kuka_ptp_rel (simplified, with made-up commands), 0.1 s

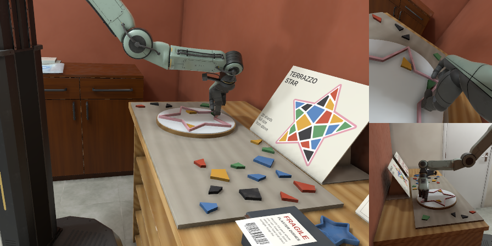R joints -9 33 56 37 -90 -92, 622 207 39, 0 0 -100, -18 98 0, 24, tips 22 27 129, 23 85 130, 8 54 76, -13 52 68. Torso joints 784. Base. Camera 564 -989 409, -5 94 -34, 99 8 7

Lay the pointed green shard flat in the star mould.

PTP_REL {A1 -0.03, A2 -0.17, A3 0.82, A4 0.00, A5 -0.50, A6 0.41}
GRIP(23.7)
SET_middle({middle_x 0.0, middle_y 0.3, middle_z 1.9})
SET_ring({ring_x 0.0, ring_y -1.0, ring_z 2.0})
